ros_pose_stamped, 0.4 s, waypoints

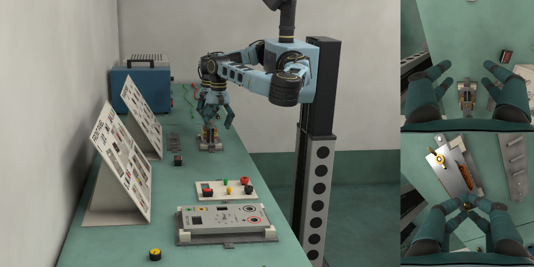R 367 -37 114, 0 0 -100, 90 -43 1, 0, tips 19 -4 130, 19 7 130, -19 8 131, -19 -6 130. L 364 236 161, 0 0 -100, 100 -1 0, 55, tips 19 36 131, 19 -35 131, -19 -35 131, -19 36 131. Base. Camera 581 1778 635, -9 -95 -31, -100 10 1
right_pose: {position: {x: 0.3667, y: -0.0371, z: 0.1135}, orientation: {x: 0.845, y: 0.534, z: 0.001, w: 0.003}}
right_gripper: {position: 0.0000}
right_thumb: {thumb_x: 0.0188, thumb_y: -0.0040, thumb_z: 0.1304}
right_index: {index_x: 0.0186, index_y: 0.0071, index_z: 0.1304}
right_middle: {middle_x: -0.0186, middle_y: 0.0084, middle_z: 0.1313}
right_ring: {ring_x: -0.0186, ring_y: -0.0060, ring_z: 0.1303}
left_pose: {position: {x: 0.3636, y: 0.2363, z: 0.1609}, orientation: {x: 0.709, y: 0.705, z: 0.001, w: 0.001}}
left_gripper: {position: 0.0553}
left_thumb: {thumb_x: 0.0186, thumb_y: 0.0360, thumb_z: 0.1305}
left_index: {index_x: 0.0186, index_y: -0.0354, index_z: 0.1309}
left_middle: {middle_x: -0.0186, middle_y: -0.0353, middle_z: 0.1307}
left_ring: {ring_x: -0.0186, ring_y: 0.0358, ring_z: 0.1310}
base: {forward: 0.0000, left: 0.0000, turn_left: 0.000}

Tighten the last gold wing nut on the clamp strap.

right_pose: {position: {x: 0.3677, y: -0.0391, z: 0.1140}, orientation: {x: 0.968, y: 0.253, z: 0.002, w: 0.005}}
right_thumb: {thumb_x: 0.0188, thumb_y: 0.0033, thumb_z: 0.1268}
right_index: {index_x: 0.0186, index_y: -0.0044, index_z: 0.1247}
right_middle: {middle_x: -0.0186, middle_y: -0.0051, middle_z: 0.1247}
right_ring: {ring_x: -0.0186, ring_y: 0.0045, ring_z: 0.1250}
left_pose: {position: {x: 0.3632, y: 0.2361, z: 0.1610}, orientation: {x: 0.709, y: 0.705, z: 0.001, w: 0.001}}
left_gripper: {position: 0.0560}
left_thumb: {thumb_x: 0.0186, thumb_y: 0.0362, thumb_z: 0.1305}
left_index: {index_x: 0.0186, index_y: -0.0358, index_z: 0.1310}
left_middle: {middle_x: -0.0186, middle_y: -0.0356, middle_z: 0.1307}
left_ring: {ring_x: -0.0186, ring_y: 0.0364, ring_z: 0.1310}
base: {forward: 0.0000, left: -0.0002, turn_left: 0.000}
